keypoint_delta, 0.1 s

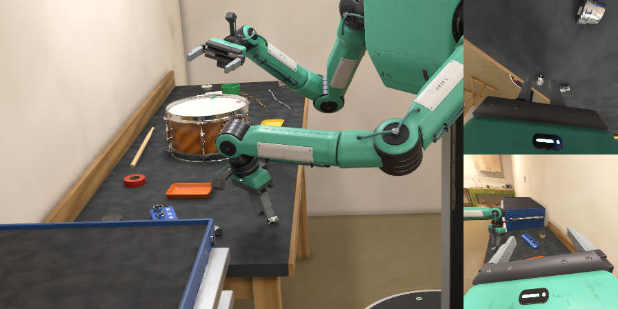R -100 445 2125, -48 11 -87, -86 -25 45, 110. L 17 733 1727, 27 95 17, -55 0 84, 33. Camera 776, -3 32 95, 100 8 0

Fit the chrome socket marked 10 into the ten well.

R500500500500500500500500500 L502504502500500500500500500
